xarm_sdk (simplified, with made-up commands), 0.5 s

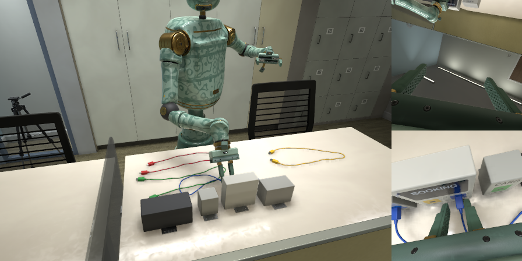R 497 -444 77, 47 -39 -79, -62 -78 2, 27. L 372 179 406, 43 -90 -7, 90 44 -4, 110. Base. Camera 822 -1080 685, -53 70 -48, 80 60 0
right.set_servo_cartesian([496.8, -443.7, 76.8, 178.8, -37.5, -37.6])
right.set_gripper_position(212)
left.set_servo_cartesian([371.7, 179.0, 406.2, -150.8, 85.2, 145.0])
left.set_gripper_position(850)
base.move(0.0, 0.0, 0.0)

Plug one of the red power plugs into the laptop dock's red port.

right.set_servo_cartesian([477.5, -375.2, 171.1, 179.3, -37.7, -22.9])
left.set_servo_cartesian([426.7, 124.8, 452.0, -150.9, 85.4, 145.0])
